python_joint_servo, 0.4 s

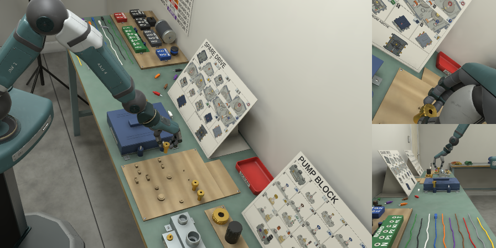R joints -26 27 120 -5 0, 533 245 119, 3 1 -100, 90 44 3, 17, tips 16 30 124, 24 62 125, 6 63 125. Torso joints 677. Base. Camera 782 -706 1109, -15 73 -67, 94 30 12
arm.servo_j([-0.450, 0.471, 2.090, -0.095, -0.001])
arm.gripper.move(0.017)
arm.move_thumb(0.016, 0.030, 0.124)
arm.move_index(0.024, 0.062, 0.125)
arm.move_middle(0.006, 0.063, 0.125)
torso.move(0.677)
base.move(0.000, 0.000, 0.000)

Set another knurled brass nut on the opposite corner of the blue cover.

arm.servo_j([-0.565, 0.381, 2.297, -0.206, -0.002])
arm.gripper.move(0.002)
arm.move_thumb(0.016, 0.038, 0.122)
arm.move_index(0.023, 0.057, 0.124)
arm.move_middle(0.006, 0.058, 0.123)
